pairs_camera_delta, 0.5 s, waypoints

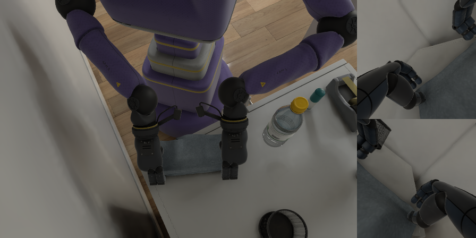R -52 139 696, 7 60 80, 3 80 -60, 19, tips 17 23 106, 26 58 107, 7 58 107. L 126 123 690, 8 59 80, -3 -81 59, 19, tips 17 -23 105, 26 -58 106, 7 -58 106. Camera 1516, -8 -38 -92

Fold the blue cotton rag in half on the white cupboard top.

R: position x=-13 y=-19 z=-45 rotation rx=+0.3 ry=+0.0 rz=+0.0 grip=+56 thumb thumb_x=+0 thumb_y=-29 thumb_z=+0 index index_x=+0 index_y=+30 index_z=+0 middle middle_x=+0 middle_y=+29 middle_z=+0 | L: position x=-8 y=-13 z=-31 rotation rx=+0.6 ry=+0.0 rz=+0.1 grip=+12 thumb thumb_x=+0 thumb_y=+7 thumb_z=+0 index index_x=+0 index_y=-5 index_z=+0 middle middle_x=+0 middle_y=-5 middle_z=+0
